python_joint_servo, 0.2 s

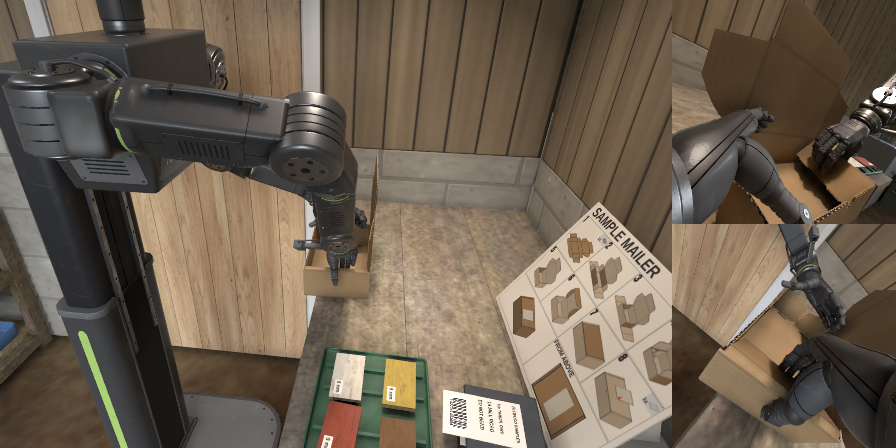R joints 89 -3 -142 89 -8 -3 99, 387 105 872, 2 2 -100, 0 100 2, 46, tips 13 9 105, 17 67 105, 3 68 105, -10 65 102, -23 66 92. L joints -17 34 5 82 129 -65 -42, 366 266 907, -3 -95 -31, -97 10 -22, 81, tips 13 32 90, 18 -110 90, 3 -111 91, -10 -111 88, -24 -100 75. Torso joints 846. Base. Camera 466 -686 1440, -9 87 -48, 99 11 2
right.servo_j([1.553, -0.057, -2.484, 1.553, -0.141, -0.053, 1.736])
right.gripper.move(0.046)
right.move_thumb(0.013, 0.009, 0.105)
right.move_index(0.017, 0.067, 0.105)
right.move_middle(0.003, 0.068, 0.105)
right.move_ring(-0.010, 0.065, 0.102)
right.move_little(-0.023, 0.066, 0.092)
left.servo_j([-0.301, 0.592, 0.095, 1.424, 2.257, -1.128, -0.729])
left.gripper.move(0.081)
left.move_thumb(0.013, 0.032, 0.090)
left.move_index(0.018, -0.110, 0.090)
left.move_middle(0.003, -0.111, 0.091)
left.move_ring(-0.010, -0.111, 0.088)
left.move_little(-0.024, -0.100, 0.075)
torso.move(0.846)
base.move(0.000, 0.000, 0.000)

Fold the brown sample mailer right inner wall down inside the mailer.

right.servo_j([1.548, -0.059, -2.483, 1.544, -0.142, -0.048, 1.735])
right.gripper.move(0.024)
right.move_thumb(0.014, 0.028, 0.102)
right.move_index(0.017, 0.061, 0.104)
right.move_middle(0.003, 0.065, 0.104)
right.move_ring(-0.010, 0.063, 0.102)
left.servo_j([-0.285, 0.584, 0.090, 1.397, 2.264, -1.147, -0.743])
left.move_thumb(0.000, 0.030, 0.089)
left.move_middle(0.003, -0.110, 0.091)
left.move_little(-0.027, -0.099, 0.076)
